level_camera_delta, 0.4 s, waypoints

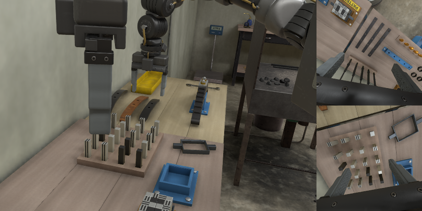R -9 321 957, 0 100 0, 97 0 -23, 87. L -58 130 334, 0 100 0, 16 0 -99, 110. Base. Camera 537, 3 36 93, 100 -8 0

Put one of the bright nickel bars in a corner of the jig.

R501616392500500500438 L500501500500500500500 B500500500
